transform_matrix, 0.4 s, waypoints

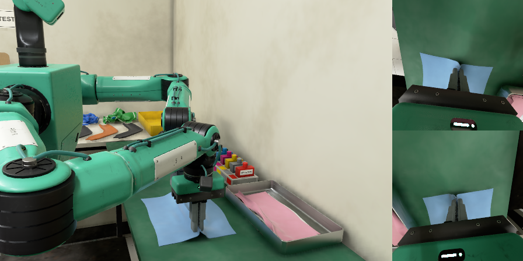R 497 -329 28, 0 0 -100, -97 -22 0, 3. L 460 -138 27, 0 0 -100, 98 22 0, 3. Base. Camera 409 -997 428, 12 96 -25, 99 -11 2
right matrix: 0.223 -0.975 0.005 0.497 -0.975 -0.223 0.002 -0.329 0.000 -0.005 -1.000 0.028; gripper: 0.003
left matrix: -0.221 0.975 -0.001 0.460 0.975 0.221 0.001 -0.138 0.001 -0.001 -1.000 0.027; gripper: 0.003
base: 0.000 0.000 0.000

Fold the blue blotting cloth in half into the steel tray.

right matrix: 0.223 -0.975 0.010 0.497 -0.975 -0.223 -0.004 -0.328 0.006 -0.009 -1.000 0.081; gripper: 0.002
left matrix: -0.221 0.975 0.018 0.460 0.975 0.221 0.020 -0.140 0.015 0.022 -1.000 0.079; gripper: 0.001
